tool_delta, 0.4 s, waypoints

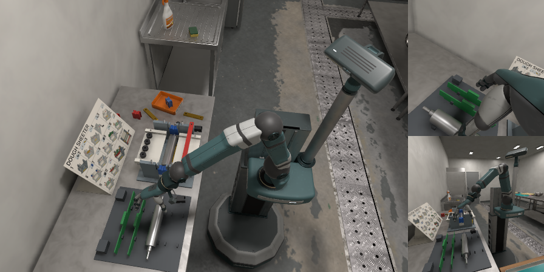R -196 1065 413, -4 95 -32, -99 0 12, 96, tips 15 -12 123, 21 105 124, 4 106 126. Base. Camera 1305, 2 80 59, 100 -2 0

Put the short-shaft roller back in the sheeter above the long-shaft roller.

R487500538500500500477t500515501i500488501m500489499 B501500500
